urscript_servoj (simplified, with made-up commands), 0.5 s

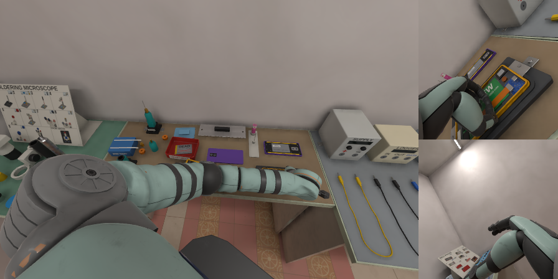R joints -35 14 -3 112 43 52 19, 294 -393 160, 99 5 8, 2 -93 36, 81, tips 13 -10 103, 18 89 104, 3 90 105. L joints 48 5 -55 64 31 -100 121, 517 15 14, 1 0 -100, -88 -48 -1, 0, tips 15 -34 88, 17 -43 89, 5 -36 56. Torso joints 284. Base. Head 37 45. Camera 94 49 659, 50 42 -76, 60 -80 -5
right: servoj([-0.6053, 0.2406, -0.0508, 1.9525, 0.7452, 0.9125, 0.3330])
right: rq_move(0)
right: set_thumb([0.013, -0.010, 0.103])
right: set_index([0.018, 0.089, 0.104])
right: set_middle([0.003, 0.090, 0.105])
left: servoj([0.8366, 0.0818, -0.9626, 1.1153, 0.5444, -1.7442, 2.1141])
left: rq_move(255)
left: set_thumb([0.015, -0.034, 0.088])
left: set_index([0.017, -0.043, 0.089])
left: set_middle([0.005, -0.036, 0.056])
set_torso([0.284])
set_base([0.000, 0.000, 0.0000])
set_head([0.6455, 0.7939])

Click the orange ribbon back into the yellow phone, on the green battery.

right: servoj([-0.6070, 0.2400, -0.0499, 1.9572, 0.7469, 0.9104, 0.3318])
left: servoj([0.8278, 0.0838, -0.9434, 1.1489, 0.5584, -1.7877, 2.1106])
left: rq_move(238)
left: set_thumb([0.015, -0.026, 0.090])
left: set_index([0.014, -0.053, 0.092])
left: set_middle([0.005, -0.036, 0.060])
set_base([0.000, 0.000, -0.0004])
set_head([0.6437, 0.7934])
